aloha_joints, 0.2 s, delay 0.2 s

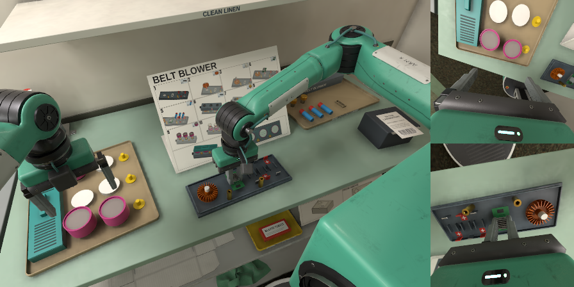R joints 93 14 -100 109 -90 80 -77, 453 37 38, -1 0 -100, 14 99 0, 19. L joints 111 72 -99 115 100 -97 43, 491 390 187, 0 0 -100, 0 -100 0, 110. Torso joints 558. Base. Camera 96 294 610, 62 -35 -70, -52 -85 -4
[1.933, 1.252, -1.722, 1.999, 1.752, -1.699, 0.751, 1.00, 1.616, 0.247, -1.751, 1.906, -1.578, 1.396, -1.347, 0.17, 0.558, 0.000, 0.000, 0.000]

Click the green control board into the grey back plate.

[1.933, 1.252, -1.722, 1.999, 1.752, -1.699, 0.751, 1.00, 1.610, 0.246, -1.757, 1.906, -1.586, 1.390, -1.344, 0.00, 0.558, 0.000, 0.000, 0.000]
